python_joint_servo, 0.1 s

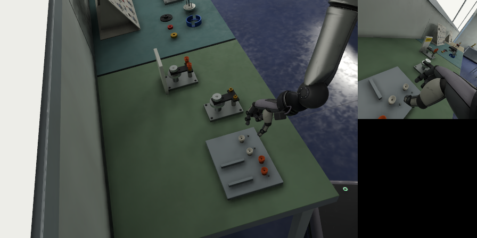R joints 146 -5 40 117 87 52 -11, 481 28 91, 35 26 -90, 62 -78 2, 24, tips 13 14 105, 13 64 106, 6 37 63, -8 34 55. Torso joints 670. Base. Camera 516 628 817, 19 -65 -74, -98 -12 -15
arm.servo_j([2.546, -0.090, 0.697, 2.034, 1.522, 0.909, -0.197])
arm.gripper.move(0.024)
arm.move_thumb(0.013, 0.014, 0.105)
arm.move_index(0.013, 0.064, 0.106)
arm.move_middle(0.006, 0.037, 0.063)
arm.move_ring(-0.008, 0.034, 0.055)
torso.move(0.670)
base.move(0.000, 0.000, 0.000)

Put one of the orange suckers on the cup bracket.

arm.servo_j([2.509, -0.214, 0.812, 2.135, 1.332, 1.030, 0.302])
arm.move_index(0.013, 0.065, 0.106)
arm.move_middle(0.006, 0.037, 0.062)
